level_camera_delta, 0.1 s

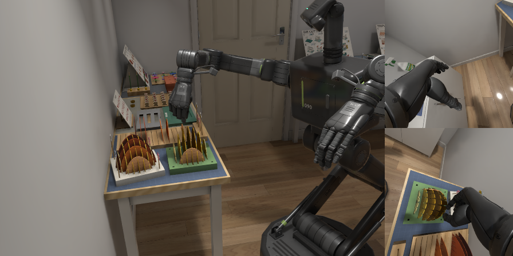R -53 449 1126, -5 95 32, -28 29 -92, 4, tips 15 33 124, 16 61 125, 6 43 73, -10 40 66, -21 39 59. L 341 399 710, 0 100 0, 87 0 49, 96, tips 15 12 123, 21 -106 124, 4 -106 125, -13 -107 122, -28 -104 102. Base. Camera 629, -2 40 92, 100 5 0

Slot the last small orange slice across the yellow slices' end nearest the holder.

R496503530494518503499t500500500i500500500m500500501r500500500l500501499 L500500500500500500500 B500500500
